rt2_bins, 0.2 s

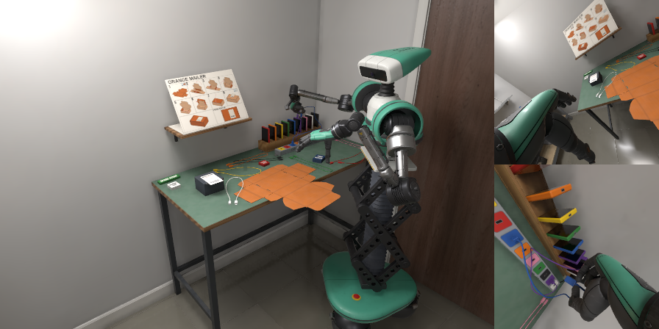R 329 -630 1086, -69 -22 -69, 55 -78 -29, 1, tips 17 35 107, 18 57 108, 7 45 65, -10 43 58, -21 41 52. L 370 345 1213, 24 -14 -96, -84 46 -27, 96, tips 15 12 123, 21 -106 124, 4 -106 125, -13 -107 122, -28 -104 102. Base. Camera 537 1625 1763, 7 -91 -42, -100 -6 -4

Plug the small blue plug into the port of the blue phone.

0 128 128 128 128 128 128 255 128 128 128 128 128 128 128 128 128 128 128 128 128 128 128 128 128 128 128 128 128 0 128 128 128 128 128 128 128 128 128 128 128 128 128 128 128 128 127 128
